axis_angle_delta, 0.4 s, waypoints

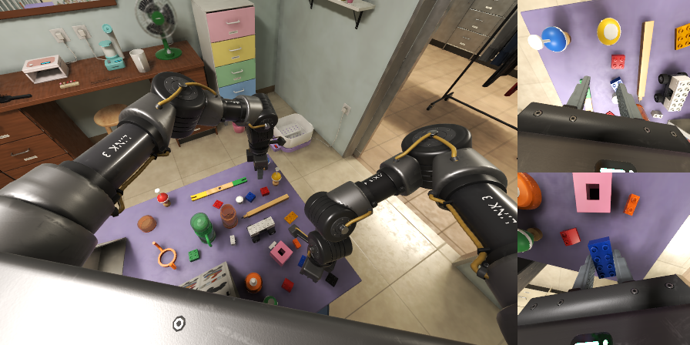R 293 -119 89, 0 0 -100, 93 -37 0, 31. L 605 90 119, 0 0 -100, -96 -29 0, 46. Base. Camera 124 12 750, 60 10 -80, 16 -99 0

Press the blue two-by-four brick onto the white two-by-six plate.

right position: 5.8 2.0 3.1; rotation: 0.00 0.01 1.00 28.1; gripper: 0.0
left position: 0.0 0.0 0.0
base: 0.0 0.0 0.0
